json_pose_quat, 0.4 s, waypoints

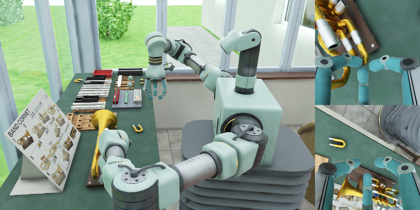R 361 -240 252, 0 0 -100, -16 99 0, 31, tips 0 -24 147, 21 12 147, -20 12 147. L 481 115 73, 21 -41 -89, -98 -13 -16, 10, tips 0 12 129, 17 -9 135, 1 -8 124. Base. Camera 221 882 735, 10 -90 -43, -99 -12 0
{"right": {"position": [0.361, -0.240, 0.252], "rotation": [0.000, 0.079, -0.997, 0.001], "gripper": 0.031, "thumb": [0.000, -0.024, 0.147], "index": [0.021, 0.012, 0.147], "middle": [-0.020, 0.012, 0.147]}, "left": {"position": [0.481, 0.115, 0.073], "rotation": [0.087, 0.720, -0.652, 0.222], "gripper": 0.010, "thumb": [0.000, 0.012, 0.129], "index": [0.017, -0.009, 0.135], "middle": [0.001, -0.008, 0.124]}, "base": [0.000, 0.000, 0.000]}

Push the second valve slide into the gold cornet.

{"right": {"position": [0.287, -0.273, 0.313], "rotation": [-0.003, 0.308, -0.951, 0.001], "gripper": 0.032, "thumb": [0.000, -0.025, 0.147]}, "left": {"position": [0.449, 0.124, 0.076], "rotation": [0.075, 0.819, -0.538, 0.183], "gripper": 0.046, "thumb": [0.000, 0.032, 0.133], "index": [0.026, -0.017, 0.133], "middle": [-0.025, -0.018, 0.132]}, "base": [0.000, 0.001, 0.002]}
